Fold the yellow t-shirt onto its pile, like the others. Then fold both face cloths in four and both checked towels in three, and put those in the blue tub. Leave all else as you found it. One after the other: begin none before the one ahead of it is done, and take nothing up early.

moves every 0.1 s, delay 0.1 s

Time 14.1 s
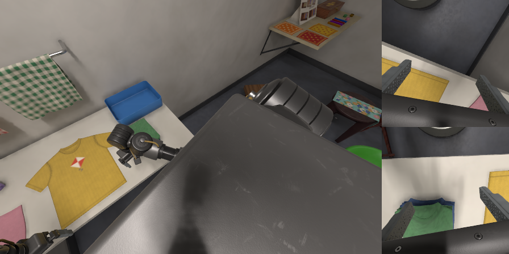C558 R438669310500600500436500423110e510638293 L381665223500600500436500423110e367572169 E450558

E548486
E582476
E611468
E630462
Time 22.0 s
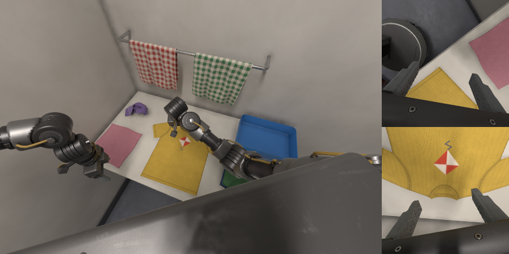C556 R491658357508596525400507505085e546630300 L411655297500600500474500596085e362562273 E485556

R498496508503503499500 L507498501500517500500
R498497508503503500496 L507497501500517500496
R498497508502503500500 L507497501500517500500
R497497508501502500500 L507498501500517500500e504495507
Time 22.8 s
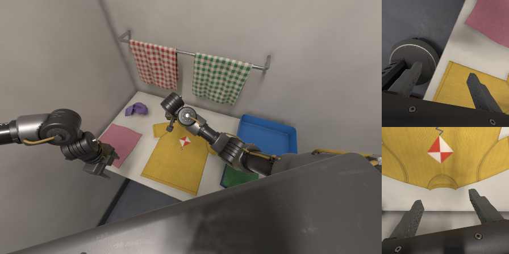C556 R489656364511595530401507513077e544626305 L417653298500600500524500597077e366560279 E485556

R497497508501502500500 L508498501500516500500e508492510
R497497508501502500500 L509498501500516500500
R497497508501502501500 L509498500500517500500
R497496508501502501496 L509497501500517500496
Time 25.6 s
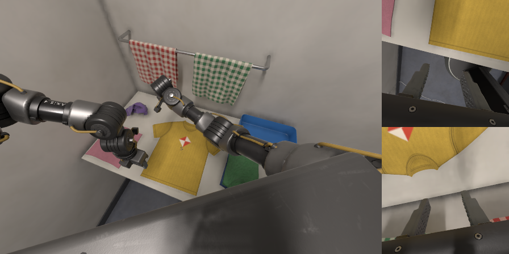C556 R478649386513593535406500534053e529610317 L447649301500600500594500466053e393553302 E485556

hold
hold
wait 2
R500502500 L500501500
R500506500e500506500 L500506500e499504500
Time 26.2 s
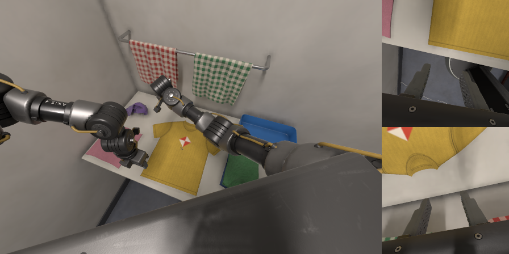C556 R479649386513593535406500534050e530610317 L447649301500600500594500466050e393553302 E485556

R500513500e500514500 L500513500e499511500
R500519500e500520500 L500519500e499518500
R500524500e500522499 L500524500e499524500
R500527500e500522499 L500527500e500527499
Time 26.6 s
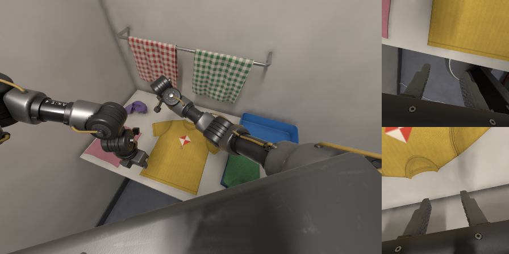C556 R479650386513593535406500534050e529611317 L447650301500600500594500466050e393555302 E485556

R500524500e500521499 L500524500e500523500
R500521500e500521500 L501521500e500520500
R500519499e500521500 L501519500e499520500
R500519500e500521500 L500519500e499520499
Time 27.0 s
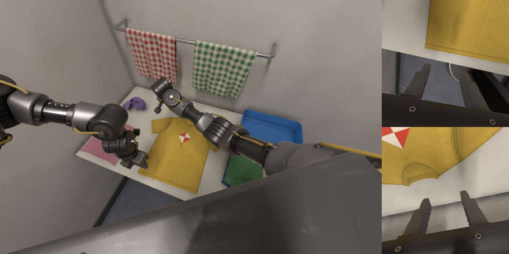C556 R479651386513593535406500534050e529612316 L447651301500600500594500466050e393555302 E485556

R500521500e500521500 L500521500e499521500
R500522500e500521500 L500522500e500521500
R500521500e500521500 L500521500e500520500
R500520500e500521500 L500520500e499520500
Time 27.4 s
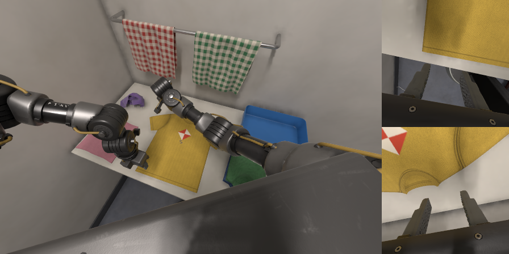C556 R479651386513593535406500534050e530612316 L447651301500600500594500466050e394555302 E485556

R500519500e500521500 L500520499e499520500
R500517500e500520501 L500517500e499518500
R500511500e500517501 L500511500e499512500
R500504500
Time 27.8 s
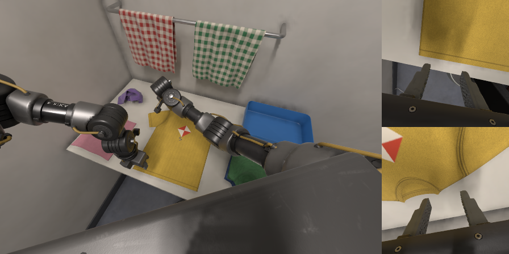C556 R478650386513593535406500534050e529611317 L447650301500600500594500466050e393554302 E485556

hold
R500500499
hold
L500501500
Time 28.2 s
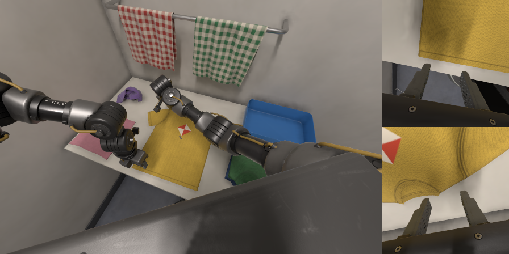C556 R478649386513593535406500534050e529610317 L447649301500600500594500466050e393552302 E485556

L500502500
R501503501 L501504500
R501507503499500500500 L502507500
R501511504 L503511501
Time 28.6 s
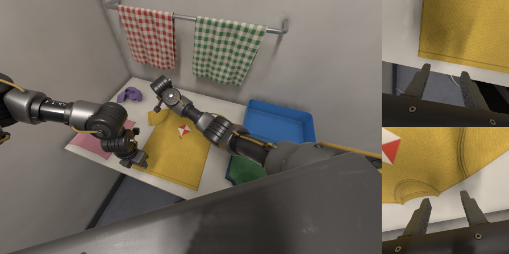C556 R479650387513593535406500534050e529610317 L447650301500600500594500466050e394554302 E485556

R501513506499499501500 L503514502
R501516507 L503517502500499499500
R501518507499499500500 L504519502
R501518507499499500500 L503520501500499500500
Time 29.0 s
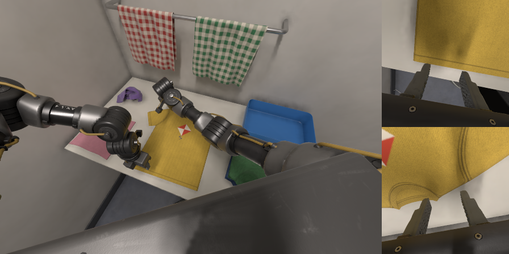C556 R479656389512593534406500533050e527609316 L449657301500600500594500467050e395560302 E485556

R501517508499499500500 L504519502
R502516508499499500500 L504518502500499500500
R502515506499499500500 L503516502
R501512504 L502512501
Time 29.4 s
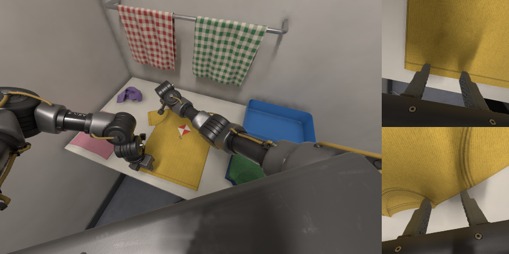C556 R480664392512594532405501532050e525606317 L450665302500600500595500468050e397567302 E485556

R500508503 L502509500
R500503502
hold
hold
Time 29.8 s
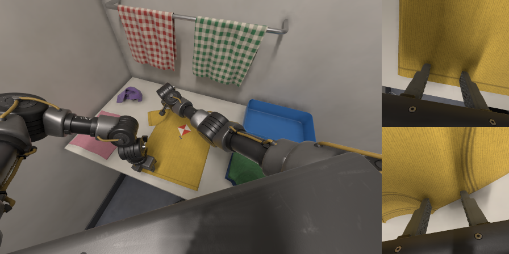C556 R480667394512594532405501532050e524605318 L451668302500600500595500468050e398569302 E485556

hold
hold
R500502500 L500501500
R500503500 L500502500
R500503500 L500503500
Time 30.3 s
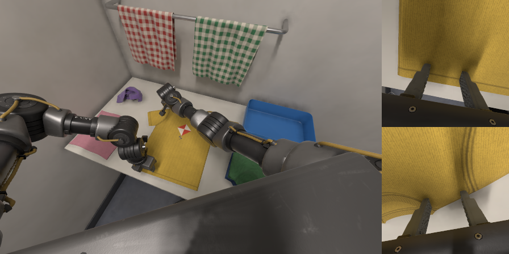C556 R480667394512594532405501532050e523605318 L451668302500600500595500468050e398569302 E485556

R500503500 L500503500
R500504500 L500503500
hold
hold
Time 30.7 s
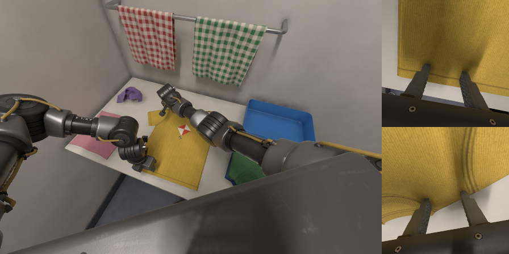C556 R479668394512594532405501532050e523605318 L451669303500600500595500468050e397569302 E485556

R500504500
hold
R501505500499500500495 L500503500500499500495
R501504500
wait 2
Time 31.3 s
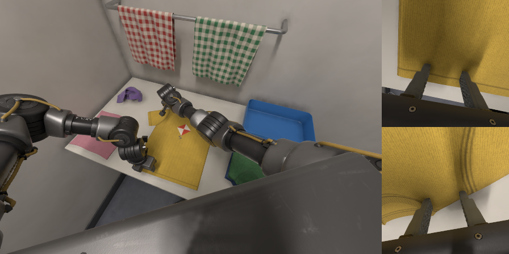C556 R479668394511594532405501532045e523605318 L451669303500600500595500469050e398569302 E485556

L500502500
hold
hold
L500503500
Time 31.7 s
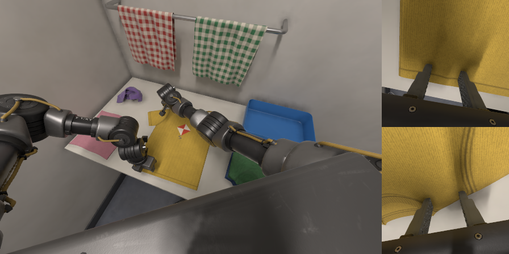C556 R479668394511594532405501532045e523605318 L451669303500600500595500469045e397569302 E485556

R501504500500500499495 L500503500499500500495
hold
L500502500500500500497
R501505500499500500497
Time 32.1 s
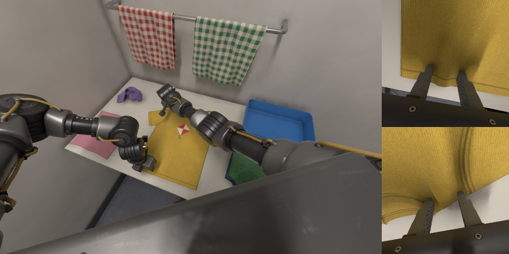C556 R479668394512594532405501532040e523605318 L451669303500600500595500469038e398569302 E485556

L500503500
R502504499
R501504499500500499497 L500503500499500500497
R501504500
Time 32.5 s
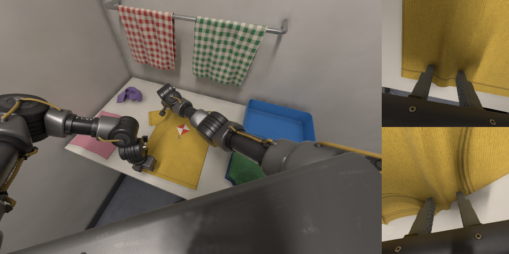C556 R479668394511594532405501531034e523605318 L451669303500600500595500469035e398569302 E485556

L499503500500500500497
R501505500499500500500
hold
R501504500
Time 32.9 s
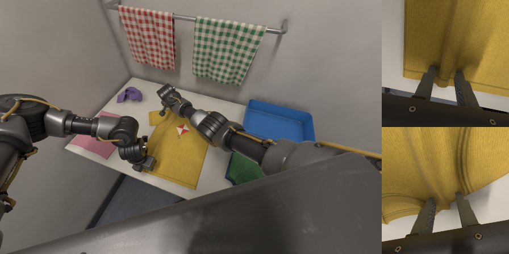C556 R479668394511594532405501531034e523605318 L451669303500600500595500469032e397569302 E485556

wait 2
L500502500500500500503
hold
L500503500
hold
R501505500 L499503500499500500497
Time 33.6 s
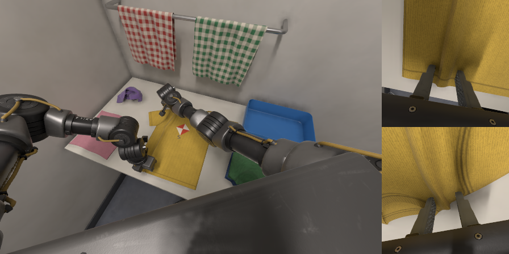C556 R479668394511594532405501531034e523605318 L451669303500600500595500469035e398569302 E485556

hold
R501504500
L500503500
hold
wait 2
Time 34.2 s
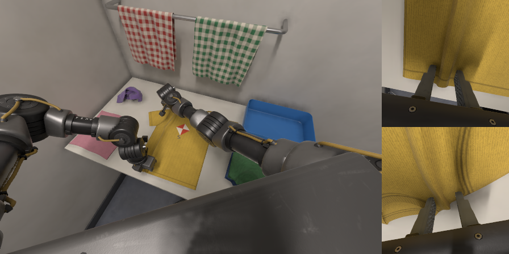C556 R479668394511594532405501531034e523605318 L451669303500600500595500469032e398569302 E485556

R501505500 L500503500500501500503
hold
R501504500
L500503500500500500497
hold
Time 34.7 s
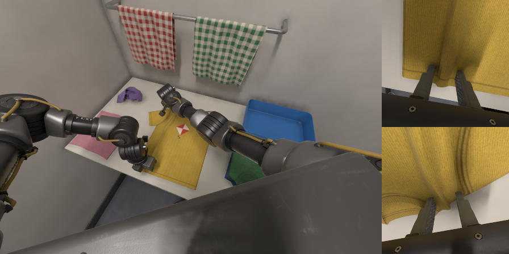C556 R479668394511594532405501531034e523605318 L451669303500600500595500468035e398569302 E485556

L500503500500500500490
R501505500
L499503500499500500510
R501504500
